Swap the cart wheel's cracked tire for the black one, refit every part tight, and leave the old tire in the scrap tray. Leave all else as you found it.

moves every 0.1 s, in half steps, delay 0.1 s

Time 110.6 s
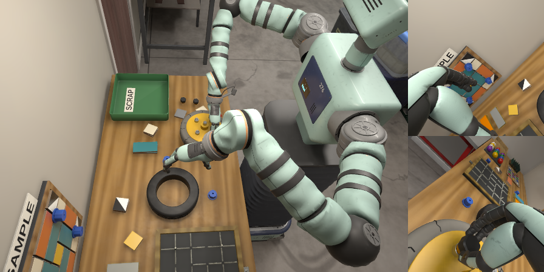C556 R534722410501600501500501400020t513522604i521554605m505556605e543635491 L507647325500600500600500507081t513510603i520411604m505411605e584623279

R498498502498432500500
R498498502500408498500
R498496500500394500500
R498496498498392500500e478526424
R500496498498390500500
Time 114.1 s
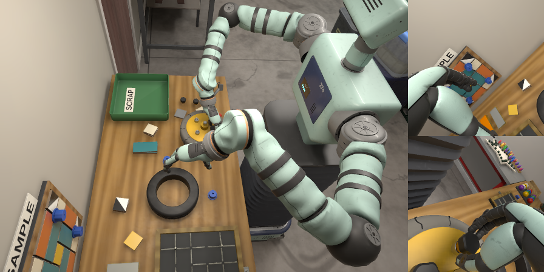C556 R533722411500600501532501405032t513517604i520562605m506562606e543644492 L507647325500600500600500507081t513510603i520411604m505411605e584623279

R504496501498548500500
R506496501500546500500e499474496
R511498498500554498500e521564543
R506500501500576500500e539622564
R498496508500598502500
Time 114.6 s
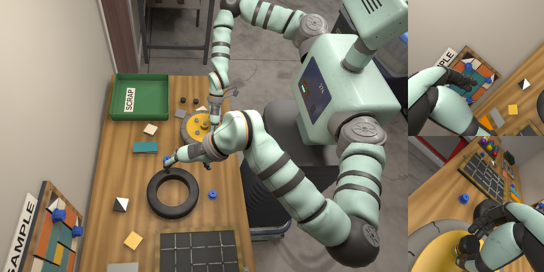C556 R535723410502600501481501402032t513517604i520562605m506562606e545640495 L507647325501600500600499507081t513510603i520411604m505411605e584623279

R497496505499608504500
R498496500499610504500
R500496498502610502500e496574444
R502498498502610502500t500504500i500497500m500495499
R502498498502608502500t500505500i500496500e494564413
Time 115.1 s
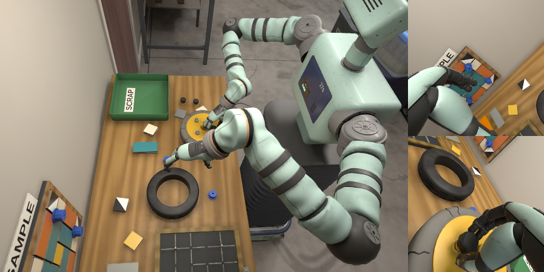C556 R534722411501600499407501462032t513517604i520562605m506562606e549666494 L507646326500600500600500507081t513510603i520411604m505411605e584623279

R504498499502592502500i500496500m500495500
R504496501503550503500t499501500i500496500m500496500
Rt500499500i500496500m500501500
R503498503i500496500
R503498503500488500500t500505499i499500500m499497499
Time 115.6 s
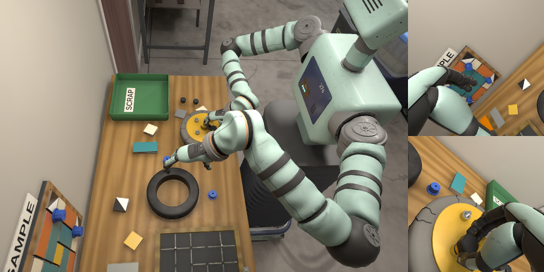C556 R534722410500600500403500525025t513520605i520557605m506557605e549676479 L507647325500600500600500507081t513510603i520411604m505411605e584623279

R503500503500446498500t501510498i499497499m499494499
R503500503500408498500t500507499i499498499m500496499
R502498502500392500500t500506499i499496499e505436583
R502498502498388500500t500507499m500496499
R502498502498388500500t499508498i500495499m500495499
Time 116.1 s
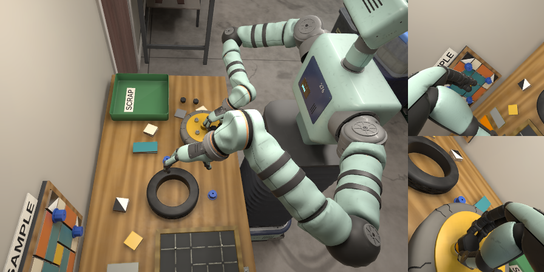C556 R534722411500600501405500468022t513522604i520557605m505556605e550668492 L507647325500600500600500507081t513510603i520411604m505411605e584623279

R503498503498392500500t499510498i500494499
R504498501498400498500t499510497i499493498m500494498
R504498501498408498500t500511497i499492498m500493497e462388465
R504496501498422498500i499493498m500492497
R500496502500440500500t503511497e474430451
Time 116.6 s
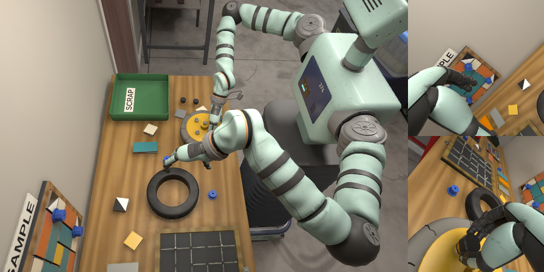C556 R534722410500600500475500403021t511523604i520556605m505556605e546644498 L507647325501600500600499507081t513510603i520411604m505411605e584623279

R498496502500448502500t503510498i499494499m500493498
R502496502500448502500t500510497
R502496502500434500500t498512497
R502496502500412498500
R502496500498396498500t499511497i499493498
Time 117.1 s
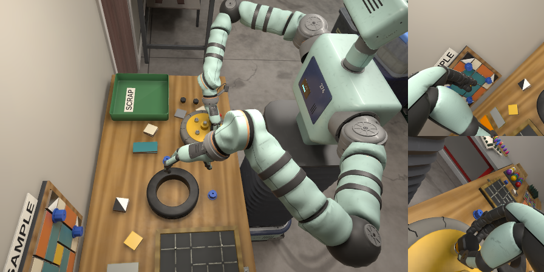C556 R533722410500600501531501405021t514522604i520557605m505556605e543643492 L508646325500600500600500507081t513510603i520411604m505411605e584623279

R502496500498390500500m500493497e479524428
R504496501500390500500
R504496501502392502500
R504496501502392502500
R504496501502390502500e491492410
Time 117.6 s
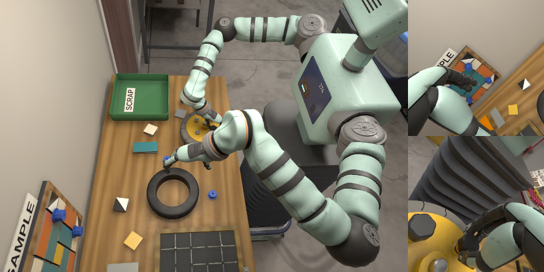C556 R534722410500600500597499477021t513522604i520557605m505556605e539651474 L507647325500600500600499507081t513510603i520411604m505411605e584623279

R503496503502390500500
R503496503502392500500
R502496500502418502500t500506499i499497499m500497499
R502496502502462502500t500501500i500501500m500501500
Rt500499500
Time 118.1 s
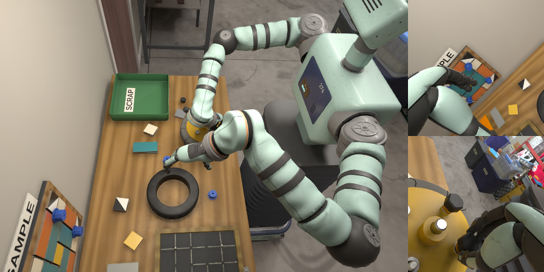C556 R534722410501600500574499567022t513522604i520557605m505556605e538650455 L507647325500600500600500507081t513510603i520411604m505411605e584623279

R502496502500498502500t499498500i500501500m500502500
R502496502500524502500t499498500i500502500m500502500
R501498504500568502500t500497500i500503500m500503500
R501498504500598500500
R501498504500608500500t500498500m500502500e501502564
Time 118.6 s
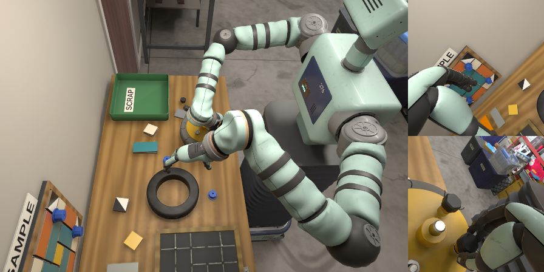C556 R534722410500600500586500551028t513519604i520560605m505559605e538650458 L507647325500600500600500507081t513510603i520411604m505411605e584623279

R501498504500610500500
R501498504500610500500m501501500
R502496502498610500500e516498587
R503498503498610500500
R503498505500608500500m500501500
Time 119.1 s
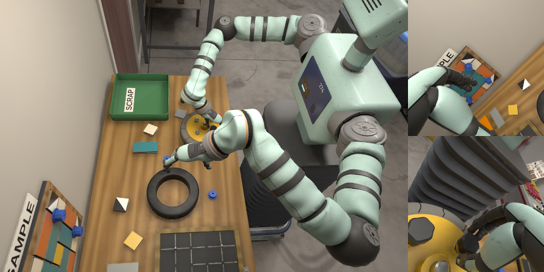C556 R533722410500600501587500451031t513517604i520561605m505561605e540650479 L507647325500600500600500507081t513510603i520411604m505411605e584623279

R501498504500608502500e520466561
R502498502498596502500
R504496501498572502500
R504496499498554502500
R504496501500548500500
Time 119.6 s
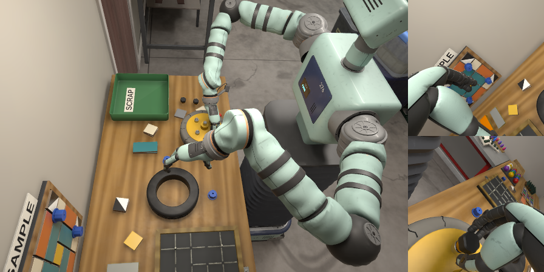C556 R533722411500600501514501401032t513517604i520561605m505562605e544640493 L507646325500600500600500507081t513510603i520411604m505411605e584623279

R508498500500552498500e510522521
R508498500500568498500e534602561
R501498504500588502500e539618549
R499496506499602504500
R500496502499608504500
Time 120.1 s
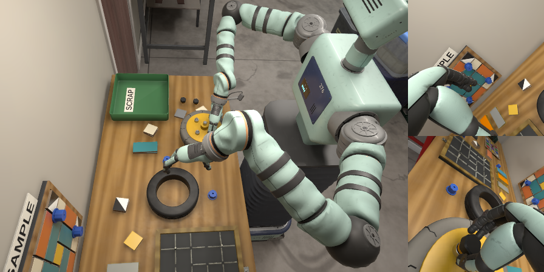C556 R534722411501600501455502411032t513517604i520561605m505562605e548650500 L507647325500600500600500507081t513510603i520411604m505411605e584623279

R500496500500610502500
R500498498500610502500t500501500i500498500m500499500
R502498498502610502500t500505500i500495500m500495500e493568417
R504498499503606503500i500495500
R502496498503570503500t500504500i500495500m500495500
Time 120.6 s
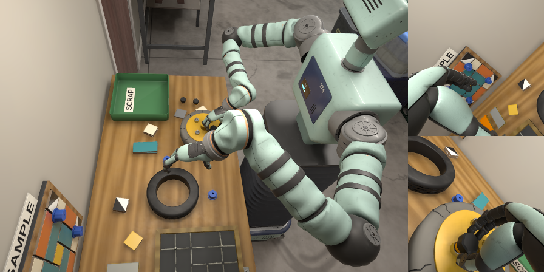C556 R534722411501600499400501495029t513519604i520559605m505560605e549672487 L507647325500600500600500507081t513510603i520411604m505411605e584623279

Rt500499500i500499500m500495500
Rt500503499i499498499m500499499
Rt501509498i499496499m500498499
Rt501511498m500497499
Rm500497499
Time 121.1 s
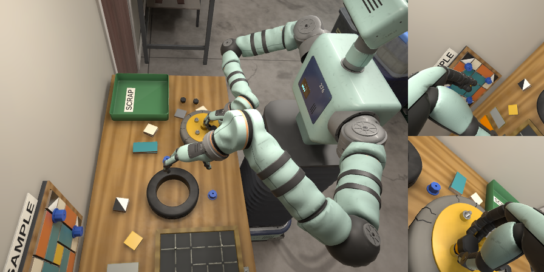C556 R534722410500600500403500525023t512521604i520556605m505557605e549676479 L507647325500600500600500507081t513510603i520411604m505411605e584623279

Rt501510498i499494499m500496499
hold
R502498502500484500500m500495498
R501498504500440500500t502510497e503474552
R503498505500404498500t501511497i499494498
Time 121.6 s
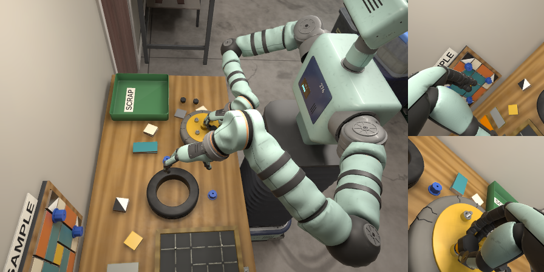C556 R534722410500600500402500520022t513522604i520556606m505556605e549676480 L507647325500600500600500507081t513510603i520411604m505411605e584623279

R502498502498392500500t501512497i499493498
R502498502498390500500t500513497i499492498m500495499
R503498503500388500500e500420555
R502498502498392498500m500494498
R502498500498404498500
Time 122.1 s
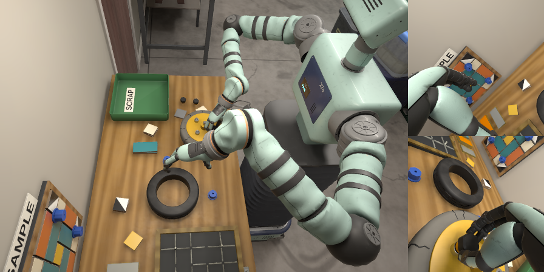C556 R534722411500600501430500429021t513523604i520557606m506557605e550659499 L507647325500600500600500507081t513510603i520411604m505411605e584623279

R504498501498414498500e466398466
R503498503498426498500
R500496502500440500500e477442456
R500496502500448502500
R502498502500446500500
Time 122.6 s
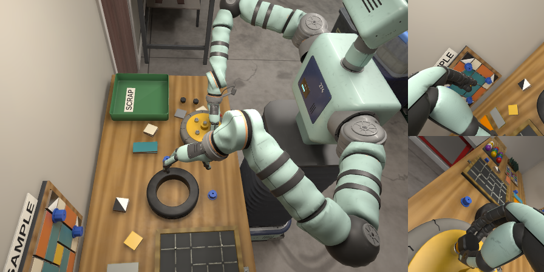C556 R533722411500600501499501400021t513523604i520557606m506557605e543636493 L507647325501600500600499507081t513510603i520411604m505411605e584623279

R502498502500430498500
R502498502500408500500
R502498500498394500500
R502496500498390500500
R504496501500392500500e476510413
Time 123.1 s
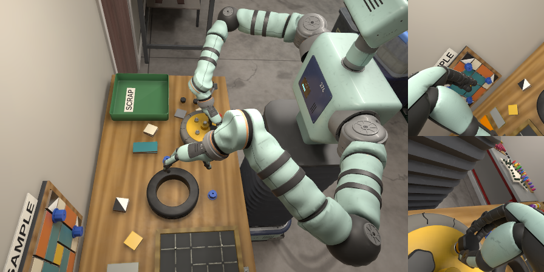C556 R533722410500600500568500427021t513523604i520557606m506557605e542649487 L507647325500600500600500507081t513510603i520411604m505411605e584623279

R504498501502392500500
R504496501502390500500
R504496501500390502500e491492410
R503498503500392502500
R503496503502394502500t500511497
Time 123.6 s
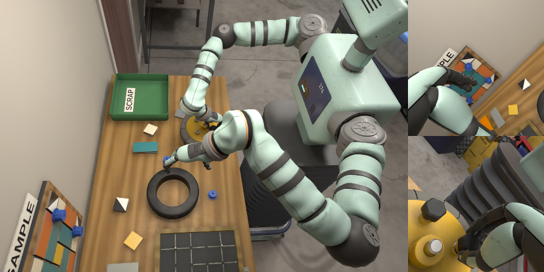C556 R534722410501600499598499522021t513523604i520557606m506556605e538650464 L507647325500600500600500507081t513510603i520411604m505411605e584623279

R503496503502422502500t500506499i499496499m500497499
Rt500501500i500501500m500501500
R502498502502494502500t500499500
Rt500499500i500502500m500502500
R502498502500528500500t500498500i500502500m500502500
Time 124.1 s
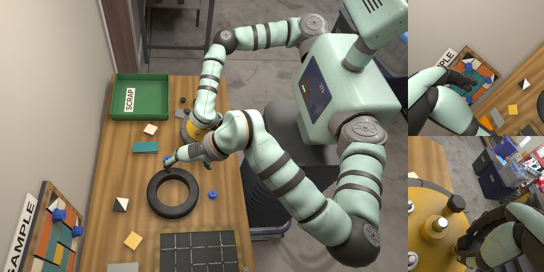C556 R534722410500600500571500570024t514521605i520558606m506558605e538650455 L507647325500600500600500507081t513510603i520411604m505411605e584623279

R502496502500572500500t500497500i500503500m500503500
R501498504500600500500t500497500i500503500m500503500
R501498504500608500500
R501498504500610500500t499499500e506504577
R501498504500610502500t499499500
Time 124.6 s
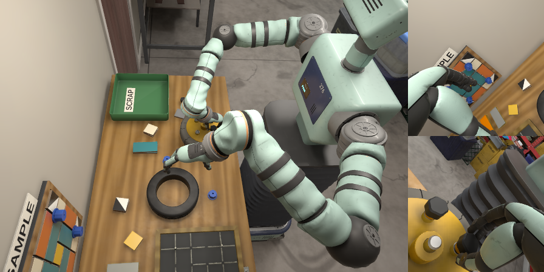C556 R534722410500600501599500510031t514518605i520562606m506561605e538651466 L507647325500600500600500507081t513510603i520411604m505411605e584623279

R502496502498610502500
R502496502498610500500e523490591
R503498505498610500500
R501498504500610502500e520464561
R502496502498592502500
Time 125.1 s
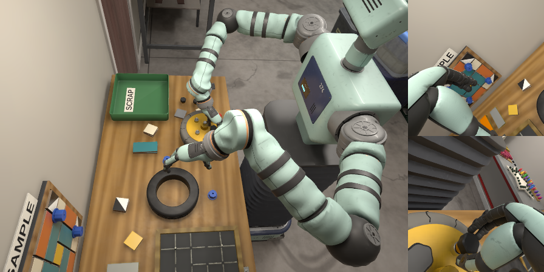C556 R533722411500600501558501419032t513517605i520562606m506562605e543648489 L507647325500600500600500507081t513510603i520411604m505411605e584623279

R504496501496566499500e500446508
R504498499498550500500
R502496500500546500500e491444476
R506496499500544498500e504498509
R513498499500560498500e530592560
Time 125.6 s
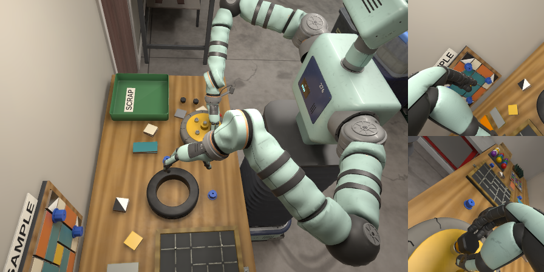C556 R533722411500600501497501400032t513517605i520562606m506562605e543633490 L507647325500600500600500507081t513510603i520411604m505411605e584623279

R505500503500586502500e543632565
R496498509501604504500
R497494505499608504500
R500496498499610504500
R501498496500612502500t500501500i500498500
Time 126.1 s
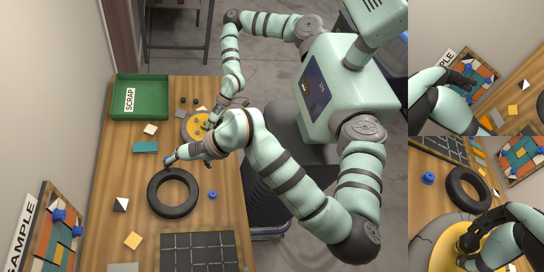C556 R534722411501600500426501433032t513517605i520562606m506562605e550659499 L507646326500600500600500507081t513510603i520411604m505411605e584623279

R500496498502610502500t500506500i500493500m500495500e493570419
R502496500503608503500
R504496499502578502500t500506500i500493500m500495500
R504498499502532502500t500500499i499497499m500495500
Rt501502499i499496499m500499500
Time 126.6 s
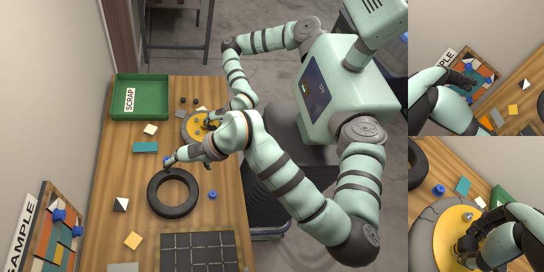C556 R534722410500600499403500522024t512521605i521557606m506557605e549676480 L507647325501600500600499507081t513510603i520411604m505411605e584623279

Rt501508498i499495498m500497498
R503498503500474498500t502514497i499492498m499495498
R503498503500428498500t502515497i499491498m499494498e503468560
R503498505500400500500
R501498504500390500500
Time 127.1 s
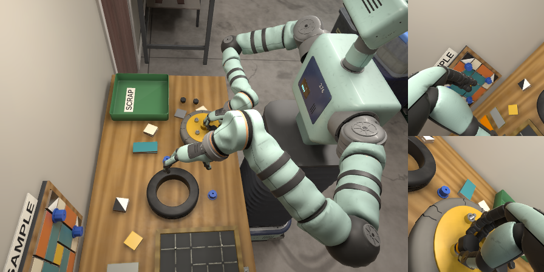C556 R534722410501600500400501500021t513522604i521556606m505556605e550674485 L507647325500600500600500507081t513510603i520411604m505411605e584623279

R502498502500388500500t501513496i498490497e505426571
R502498502498388500500t500513496
R502498502498394498500
R503498503498404498500e477408495
R504498501498414498500e462388459
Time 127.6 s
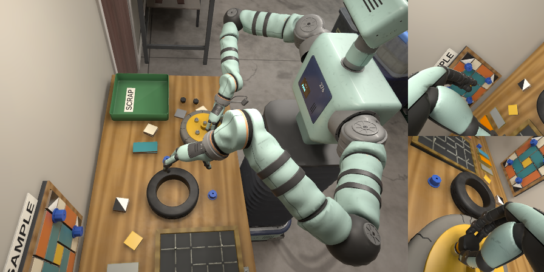C556 R534722411500600501449501414021t512523604i521556606m505556605e549654500 L507647325500600500600500507081t513510603i520411604m505411605e584623279

R502496502498428500500e466408448
R497496503500440502500e485474472
R498496502500444502500
R502496502500434500500
R500498502500412498500
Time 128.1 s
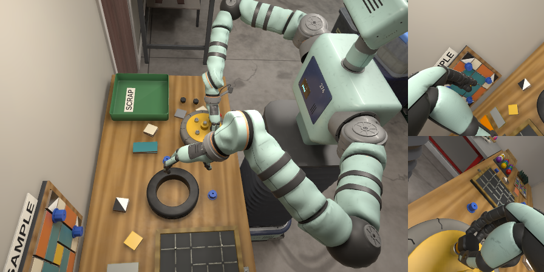C556 R534722410500600501514501401021t513522604i521556606m505556605e544640494 L508647325500600500600500507081t513510603i520411604m505411605e584623279

R500496502498396498500
R502496500498392500500
R502496500500390502500e475512415
R502496500500390500500
R502496500502390500500
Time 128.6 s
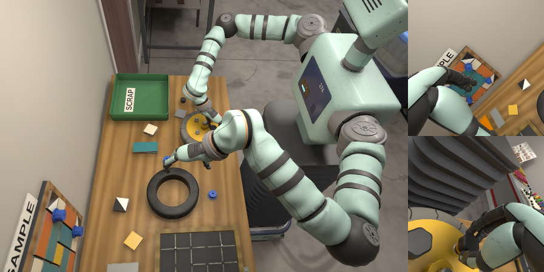C556 R533722410500600499589499454021t512523604i521556606m505556605e540651480 L507647325501600500600499507081t513510603i520411604m505411605e584623279

R504496501502390502500e490492412
R504496501502390502500
R502496500502390502500
R502496500502410502500t500508499i499494499m500497499
R502496500502452502500t500501500i500499500m500499500
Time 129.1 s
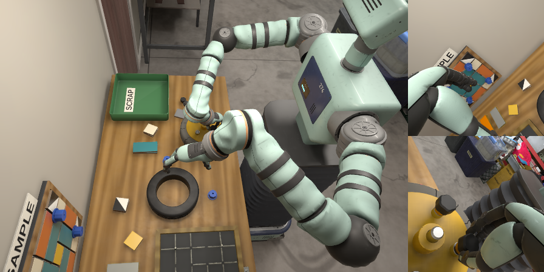C556 R534722410501600500584499554021t512522604i521556606m505556605e538650458 L507647325500600500600499507081t513510603i520411604m505411605e584623279

R502496502t500499500i500501500m500501500
Rt499499500m500502500
Rt499498500i500502500m500502500
Rt499498500i500502500m500503500
Rt500496500i500504500m500504500
Rt500498500m500503500
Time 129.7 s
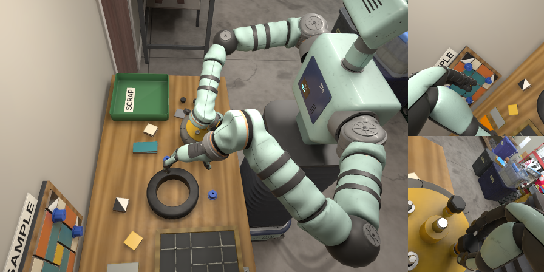C556 R534721410500600500571500570027t512519605i521559606m505559605e538650455 L507647325500600500600500507081t513510603i520411604m505411605e584623279

hold
R502498502500518500500i499501499m501500500
R502498502500560500500i499500499
R502498502500596502500
R501498504498608500500e500502566
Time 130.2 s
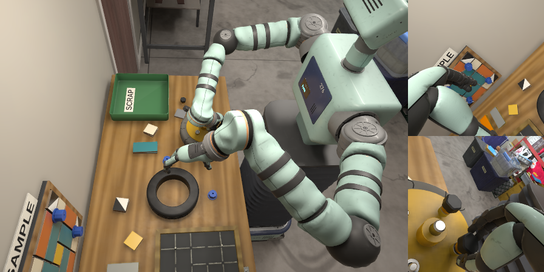C556 R534721410500600501584500553032t512517605i520562605m505561605e538650457 L507647325500600500600500507081t513510603i520411604m505411605e584623279

R501498506498608500500
R501498504500608500500
R503496503500610500500
R503498503500610500500e522492589
R502498502498610502500
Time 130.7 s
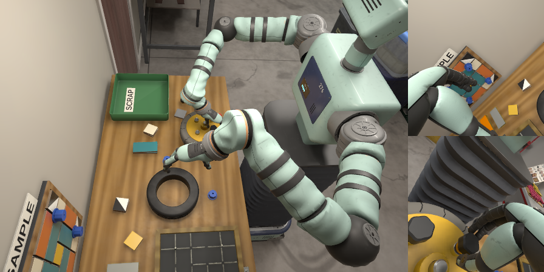C556 R533722410500600501589501454032t512517605i520562605m506561605e540651479 L507647325500600500600500507081t513510603i520411604m505411605e584623279

R501498504498610502500
R503498505498600500500e515456546
R504496501498576500500
R504496499498558502500e492432488
R504496501500550500500e493448484
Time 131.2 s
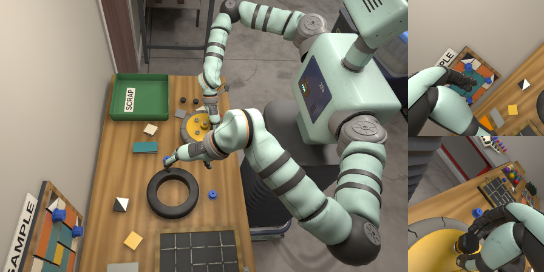C556 R533722411500600501515501401032t512517605i520562605m506561605e544641494 L507646325500600500600500507081t513510603i520411604m505411605e584623279

R508496500500550498500e510518521
R508498500500568500500e534602559
R503500505500592502500e540626550
R496496507499606504500
R498496502499610504500 L503496503
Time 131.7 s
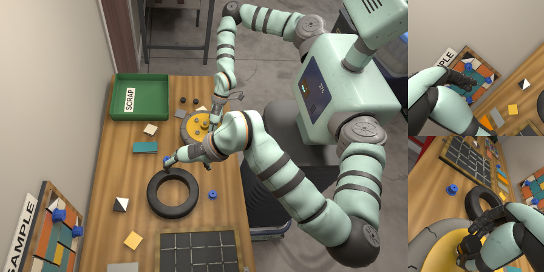C556 R534722411501600501454502411032t512517605i520562605m506561605e549651500 L507647325500600500600500507081t513510603i520411604m505411605e584623279

R498496498500610502500
R500496498502610502500t500502500i500499500m500498500
R502498498502608502500t500506500i500496500m500494500e495568417
R504498499502604502500
R504496499502568502500t500505500i500496500m500494500
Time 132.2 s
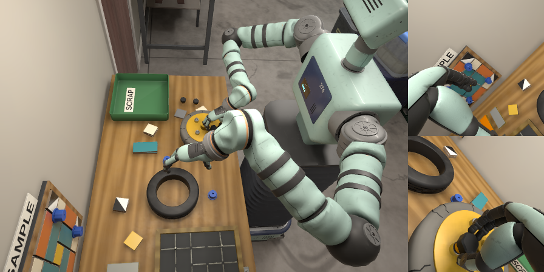C556 R534722411501600499400501495028t512519605i520561605m506559606e550672487 L507647325500600500600499507081t513510603i520411604m505411605e584623279

Rt501499500i500496500m500499500
R503498503502504500500i500495500
R503498503502498500500t501503499i499500500m500497499
R503498503502464498500t501509498i499498499m500494498e500486529
R503498503500420498500t501513497i499495498m499492497
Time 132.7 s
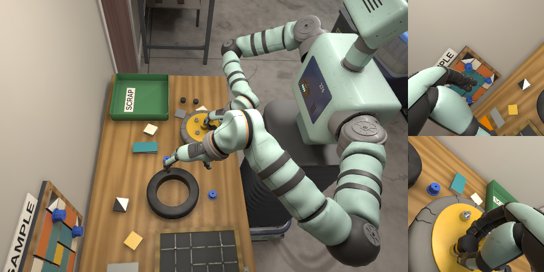C556 R534721410500600499403500525024t512520605i520557606m506557606e550677479 L507647325500600500600500507081t513510603i520411604m505411605e584623279

R502498502500396500500t501514496i500493498m499492497
R502496502500390500500t500514496m500492497e504430579
R502496502498390500500
R502498502498390498500
R503498503498396498500e488414520
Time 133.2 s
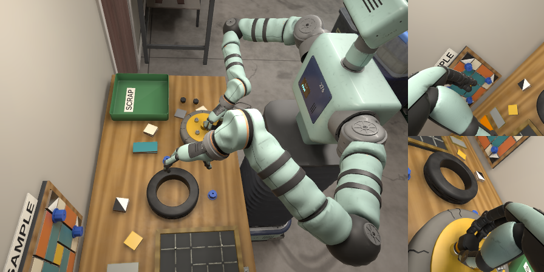C556 R534722411500600501421501438021t513523604i520557605m505556606e551663498 L507647325500600500600500507081t513510603i520411604m505411605e584623279

R504498501498406498500e472402488
R504496501498416498500e462392457
R502496502498428500500
R498496502500438502500t502511498e487486475
R500496502500440502500t501512497
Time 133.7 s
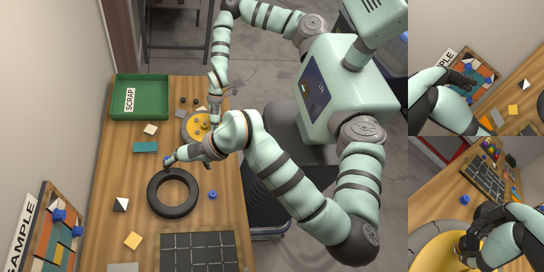C556 R534722411501600500496500400021t512523604i521557605m506557606e544638494 L507647325501600500600499507081t513510603i520411604m505411605e584623279

R502496502500424500500t499513496
R502496502500404498500t499514496
R502496500498392498500
R502496500498390500500t500513497i498493498m499491497
R504496501500392500500
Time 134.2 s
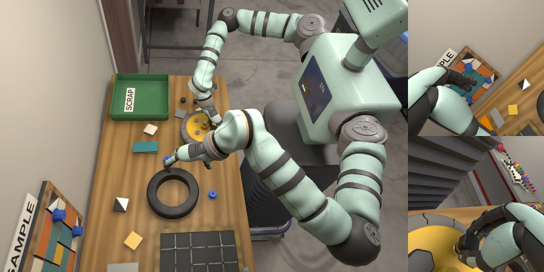C556 R533722410500600500569500427021t513523604i521557605m506557606e542650487 L507647325500600500600500507081t513510603i520411604m505411605e584623279

R504496501500392500500e479498406
R504496501500390500500
R504496501502390502500
R504496501502390502500
R504496501502392502500t499512497i499494499m500493498
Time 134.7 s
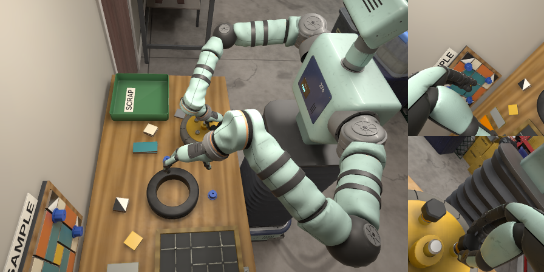C556 R534722410501600499597499523021t513522605i520557605m505556606e538651464 L507647325500600500600500507081t513510603i520411604m505411605e584623279

R504496501502426502500t499505499i500497500m500497499
R503496503502472502500t500499500i500500499m500500499
R502496502502494502500i500501500m500501500
Rt499498500i500502500m500502500
R502498502500532500500t499498500i500502500m500502500
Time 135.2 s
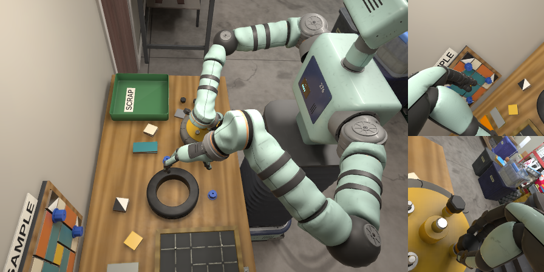C556 R534721410500600500571500570024t514521605i520558605m505557606e538651455 L507647325500600500600500507081t513510603i520411604m505411605e584623279

R502498502500578500500t499496500i500503500m500504500
R501498504500602500500e500500557
R501498504500608502500i500501500
R501498504500610502500
R501496504498610500500m501500499e514502589
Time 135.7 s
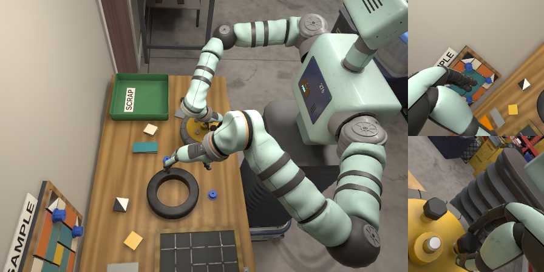C556 R534721410500600501600500508032t513517605i520562605m505561606e538651466 L507647325500600500600499507081t513510603i520411604m505411605e584623279

R503496505498610500500
R502498502500610500500
R502498502500610500500e525482581
R501498504500610502500
R502498502498594502500e512452539
